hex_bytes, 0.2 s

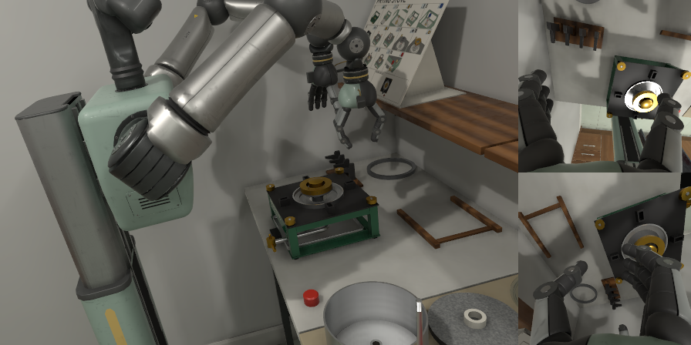R 200 370 1011, 0 100 0, -100 0 4, 51, tips 0 -35 145, 23 33 146, 0 34 147, -23 33 147. L 155 356 1248, 0 100 0, 26 0 -96, 126, tips 0 87 138, 23 -85 140, 0 -86 140, -23 -85 140. Base. Camera 1448, -7 38 92, 99 17 0

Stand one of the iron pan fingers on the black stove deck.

8067EA80A80080080097380080080080080080080080080080080080081380D80880080080000980080080080080080080080080080080080090171390A
